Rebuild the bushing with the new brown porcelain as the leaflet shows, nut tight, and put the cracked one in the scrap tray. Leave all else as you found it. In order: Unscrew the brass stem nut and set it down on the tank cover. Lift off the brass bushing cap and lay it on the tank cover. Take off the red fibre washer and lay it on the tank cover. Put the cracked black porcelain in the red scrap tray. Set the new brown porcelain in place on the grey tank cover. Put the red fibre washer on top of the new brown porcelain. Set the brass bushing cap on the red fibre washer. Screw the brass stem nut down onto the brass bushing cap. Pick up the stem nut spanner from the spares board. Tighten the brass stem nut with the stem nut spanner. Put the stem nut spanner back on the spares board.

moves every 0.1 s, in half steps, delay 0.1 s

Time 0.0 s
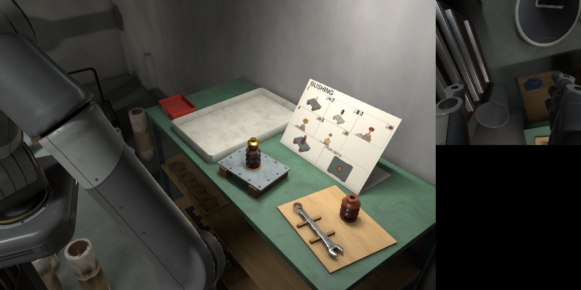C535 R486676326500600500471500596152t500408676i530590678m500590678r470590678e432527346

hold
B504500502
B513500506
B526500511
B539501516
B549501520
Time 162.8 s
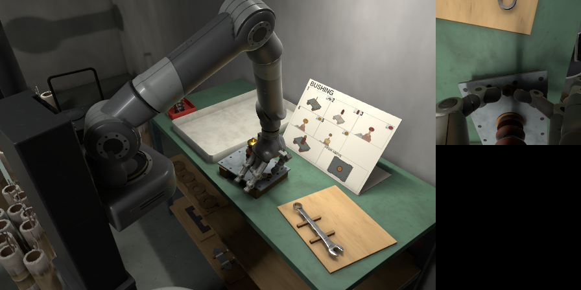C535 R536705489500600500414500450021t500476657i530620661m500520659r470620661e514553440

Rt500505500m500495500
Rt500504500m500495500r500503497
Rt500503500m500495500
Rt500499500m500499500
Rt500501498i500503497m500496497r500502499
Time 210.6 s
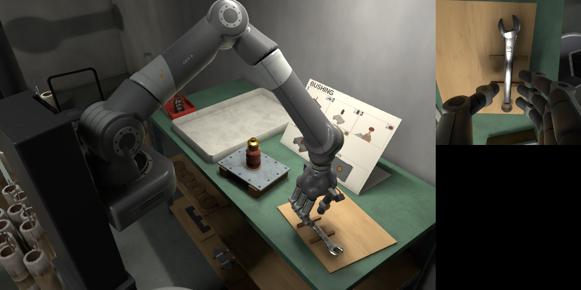C535 R565701438500600500408500462033t500471676i530527678m500527678r470526678e502563471

R500536500
R500538500e517522493
R499534503
R500528500
R500520500
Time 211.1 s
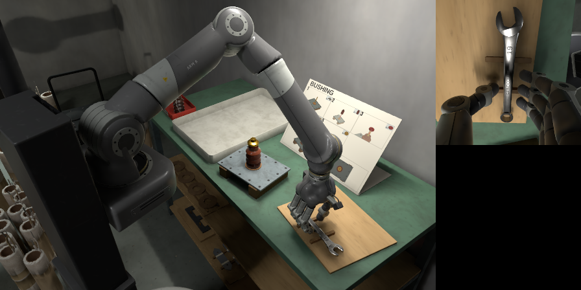C535 R565709438500600500408500462035t500470676i530528678m500528678r470528678e506568470

hold
hold
hold
Rt500505500i500494500m500495500r500495500
hold
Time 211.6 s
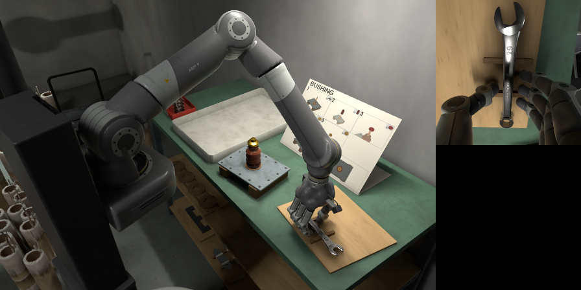C535 R565712438500600500408500462035t500470676i530528678m500528678r470528678e506570470

Rt500505500m500495500r500495500
Rt500505500i500494500m500495500r500495500
Rt500505500i500494500m500495500r500495500
Rt500505500i500494500m500495500r500495500
Rt500505500i500494500m500495500r500495500
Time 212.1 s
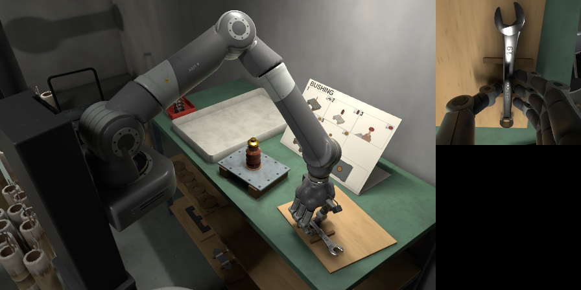C535 R565712438500600500408500462020t500477676i530519678m500520678r470520678e506570470

Rt500499500i500499500m500495500r500495500
Rt500501500i500498499m500499500r500499500
Rt500512496i500493497m500495498r500495498
Rt500523490i500488495m500491496r500490496
Rt500529486i500484494m500486494r500486494
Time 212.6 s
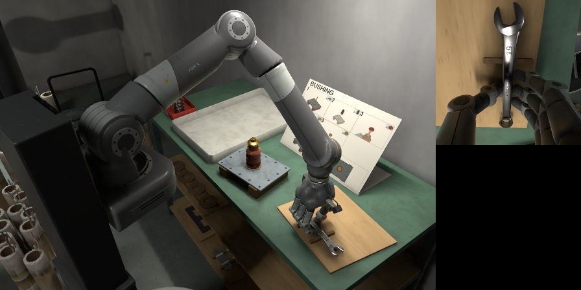C535 R565712438500600500408500462015t500479676i530517678m500517678r470517678e506570470

Ri500484494
Ri500483494m500485494r500485494
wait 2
R500482500
R498462501
R492442497500492500500
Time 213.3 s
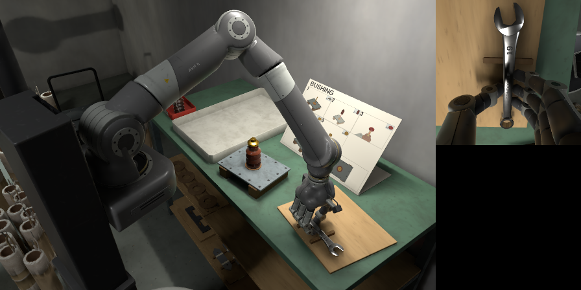C535 R565711438500600500408500462013t500480675i530517679m500517678r470517678e506569470

R482426492501482502500
R471414481501468502500
R461406472498454501500
R457404467498448501500
R459406467499448503500
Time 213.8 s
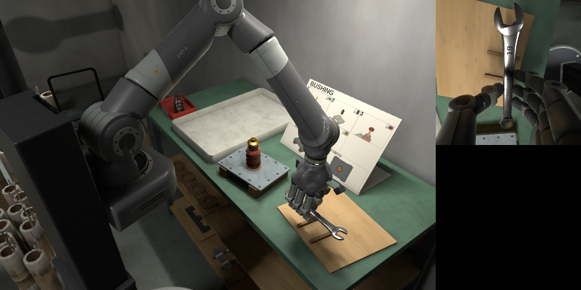C535 R559690434500600500419500441013t500480675i530517679m500517678r470517678e497550465

R458414469499446503500
R453426478499444503500
R449440490499444503500
R448454499498444501500
R446472510498444501500
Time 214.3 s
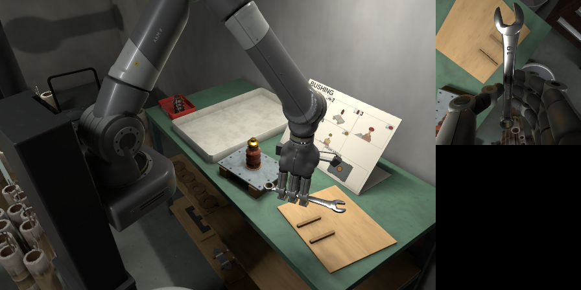C535 R547670427500600500455500411013t500480675i530517679m500517678r470517678e483528452

R446486521499446503500
R451494528498448501500
R454498531498450501500
R459500531498452501500
R463500532498452501500
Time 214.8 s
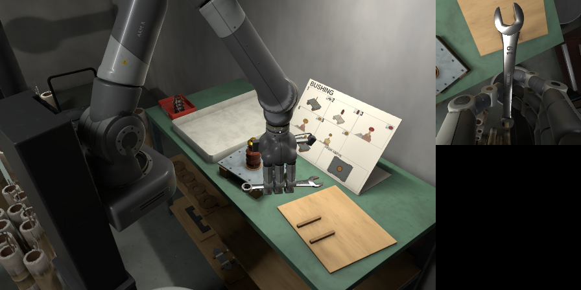C535 R532664433501600498510498401013t500480675i530517679m500517678r470517678e471518445

R468498534501450502500
R473498536501450502500
R478498537500452500500
R482498542500452500500
R485500544500452500500
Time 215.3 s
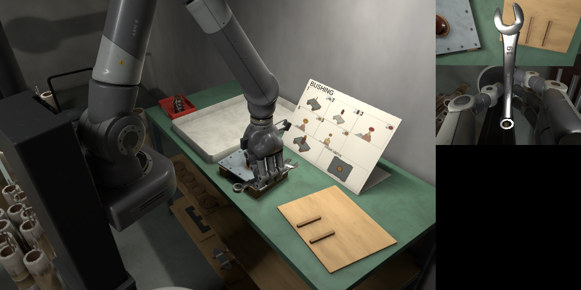C535 R523664442501600498555498416013t500480675i530517679m500517678r470517678e465515443

R488500546500450500500
R492498550502450499500
R496498555502452499500
R497498559500452500500
R498502561500452500500
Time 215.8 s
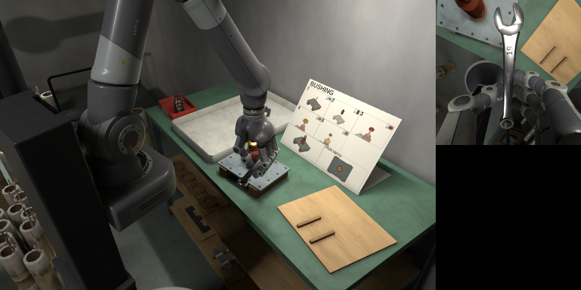C535 R520664456502600499587497451013t500480675i530517679m500517678r470517678e463515443

R500516554502460499500
R500528543502472499500
R501534525502484499500
R500532511
R498518501
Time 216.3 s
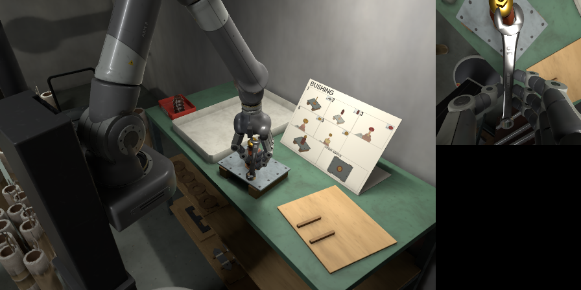C535 R520670469503600499598497482013t500480675i530517679m500517678r470517678e467519450

R499504498
Rt500526489i500483493r500484494
hold
hold
R499502503500496500500
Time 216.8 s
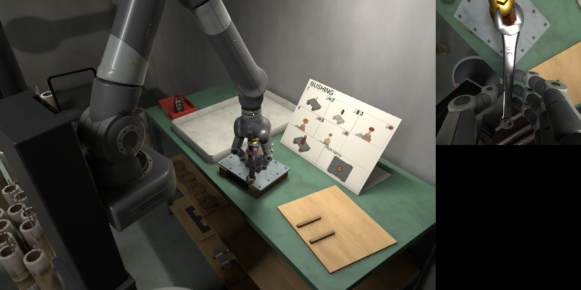C535 R520673469503600500598497482013t500480675i530517679m500517678r470517678e469520451

R499508503500492500500
R500508506500494500500
R499502509500496500500
R498500512
R498500512
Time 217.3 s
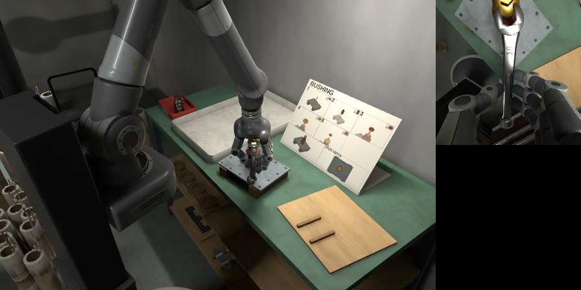C535 R520674470503600500599497487013t500480676i530517679m500517678r470517678e470521452

R498500512
R498498512
R497498514
R498498518
R499500513
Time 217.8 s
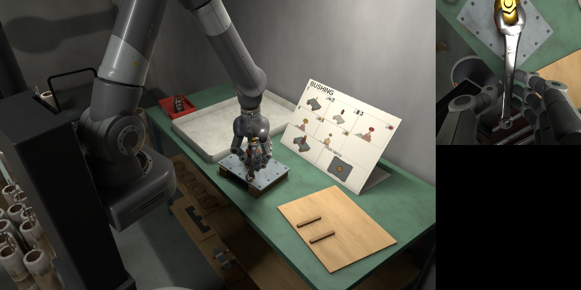C535 R520674473503600500599497487013t500480676i530517679m500517678r470516678e469521453

R498498512
R496498512
R498500512t500526488i500481492r500486494
R499500509
hold
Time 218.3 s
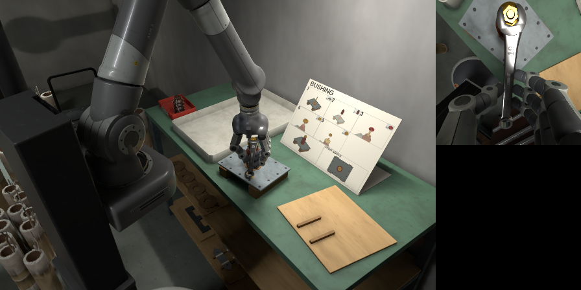C535 R519674476503600500599497487013t500480676i530517679m500517678r470516678e469522455

hold
R485498506500512500500
R469498510500528500500
R462498513502534499500
R465498514502532499500
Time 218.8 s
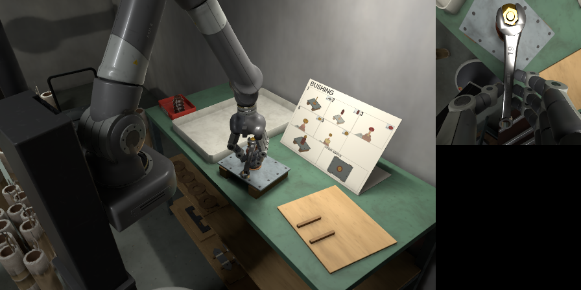C535 R516674477503600499597497476013t500480676i530517679m500517678r470516678e466521456

R468498517500532500500
R467498520500532500500
R469498521500532500500
R474498521500530500500
R478500520500528500500
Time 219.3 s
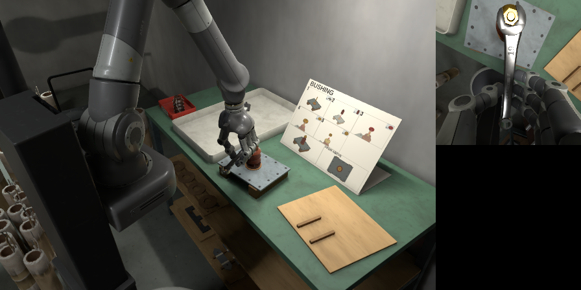C535 R507674481503600498584497447013t500480676i530517679m500517678r470516678e458521460

R478498521502528499500
R479498523503530501500
R481498523501530502500
R484498524500528500500
R484498524502528499500
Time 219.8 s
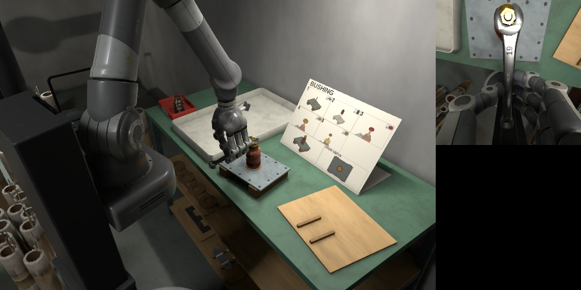C535 R501674486502600498566497425013t500481676i530517679m500517678r470517678e452522464

R484498526502528499500
R486498525500528500500
R486498525500530500500
R489498526502530499500t500525488i500483492r500483493
R489498528502530499500
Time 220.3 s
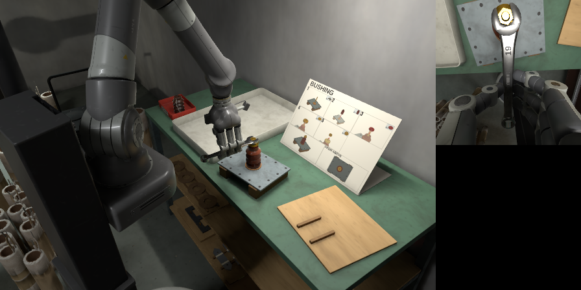C535 R497674490501600497547497412013t500481675i530516678m500517678r470519678e446524468

R489498528502528499500
R489498528502530499500
R492498529502530499500
R494498528502530499500i500485494m500484493r500479492
R494498528502530499500
